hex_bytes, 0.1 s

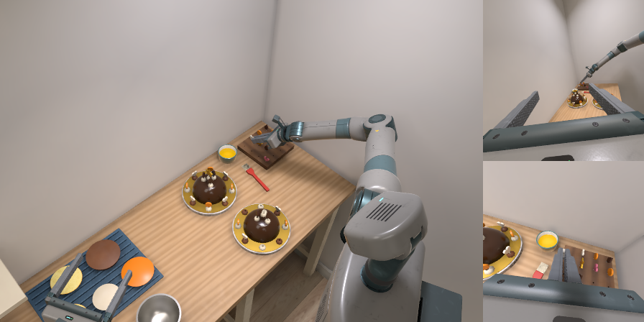R 124 1325 1296, -62 66 44, 58 -1 82, 5. L -312 1005 502, 27 7 96, 96 8 -28, 128. Base. Camera 2342, 3 75 66, 100 -5 0

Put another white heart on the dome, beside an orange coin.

7F17CC7D48357FD7D9F35800800800800800800000800800800
